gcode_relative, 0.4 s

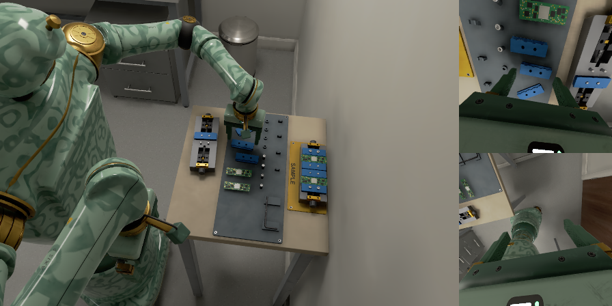R 348 -212 1155, 0 0 -100, 0 -100 0, 110. L 489 239 895, 0 0 -100, -99 10 0, 74. Base. Camera 525 -419 1804, -6 55 -83, 99 13 1

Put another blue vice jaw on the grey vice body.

T2 G91 G1 X-0.3 Y0.0 Z-1.0
